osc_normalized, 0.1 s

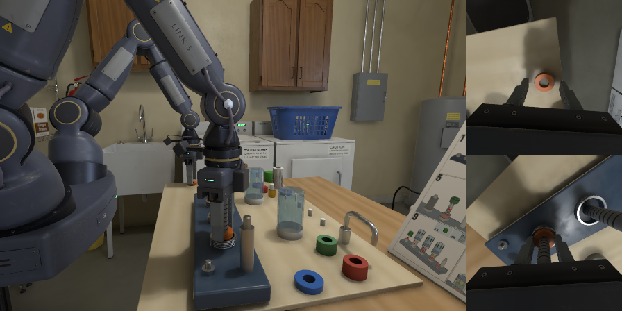R 412 -234 70, 0 0 -100, 57 82 0, 38. L 408 265 33, 0 0 -100, 32 95 0, 57. Base. Camera 315 -646 280, 27 95 -17, 96 -27 0

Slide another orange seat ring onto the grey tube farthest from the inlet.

[0.002, -0.005, 0.001, 0.000, 0.000, 0.000, -0.04, -0.002, 0.003, -0.012, 0.000, 0.000, 0.000, -0.03, 0.000, 0.000, 0.000]
